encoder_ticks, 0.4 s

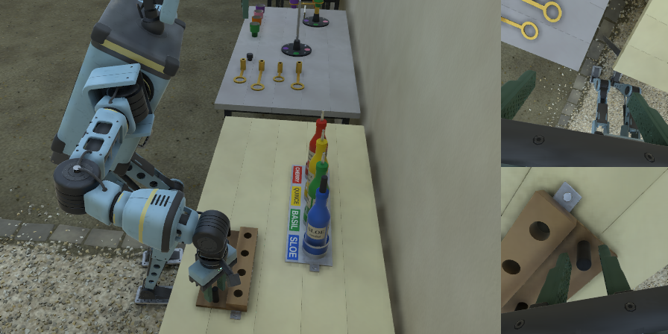R joints 125 104 -106 91 -92 80 -148, 302 -678 46, -1 0 -100, -70 -71 1, 34. L joints 15 134 35 103 135 -92 33, 422 327 379, 0 0 -100, 0 -100 0, 110. Torso joints 374. Base. Camera 347 -1322 945, 5 78 -63, 100 -6 1
3475,3236,839,3085,1003,2960,361,34,2222,3577,2442,3222,3582,1004,2428,110,374,0,0,2048

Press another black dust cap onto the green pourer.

3473,3235,835,3083,1004,2954,360,0,2222,3577,2442,3222,3582,1004,2428,110,374,0,0,2048
